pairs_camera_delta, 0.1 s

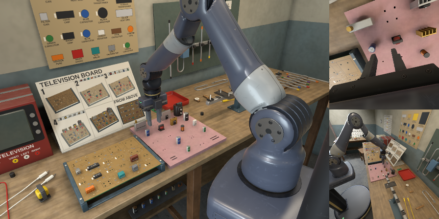R -44 49 971, 4 88 47, 82 -29 49, 36. Base. Camera 564, -4 -88 -47

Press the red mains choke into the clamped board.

position x=+23 y=-7 z=+25 rotation rx=+0.2 ry=+0.1 rz=-0.1 | base forward=+0 left=+0 turn_left=+0.0
